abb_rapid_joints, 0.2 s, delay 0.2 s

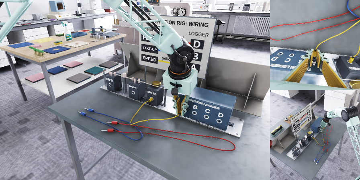R joints 33 42 89 17 35 -45, 851 -464 75, 31 0 -95, 2 100 1, 14. Torso joints 52. Camera 149 -687 582, 71 51 -48, 57 -82 -2
MoveAbsJ [33.0,42.2,89.0,17.4,34.8,-45.1], vmax, fine, tool0;
g_MoveTo 13.5;
Set_torso [52.5];

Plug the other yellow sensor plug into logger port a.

MoveAbsJ [32.6,42.8,87.7,17.2,35.0,-44.3], vmax, fine, tool0;
g_MoveTo 0.0;
